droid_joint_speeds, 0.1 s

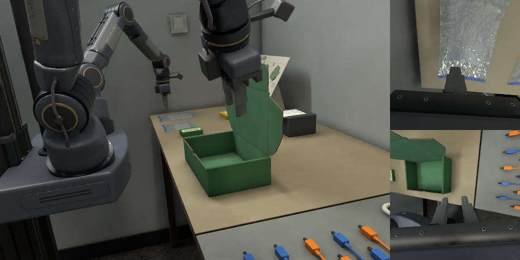R joints 9 7 -35 93 18 76 -54, 369 -416 1058, 23 43 -87, 12 -90 -41, 25. L joints 38 36 -14 81 -7 49 -46, 386 578 851, 0 1 -100, -1 -100 -1, 0. Torso joints 508. Base. Camera 179 -904 1173, 22 93 -29, 97 -25 -8

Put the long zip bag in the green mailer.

[0.00, -0.01, 0.00, 0.01, 0.00, 0.00, 0.00, 0.78, -0.17, 0.35, 0.02, -0.23, -0.01, -0.05, 0.26, 0.64, 0.000, 0.000, 0.000, 0.00]
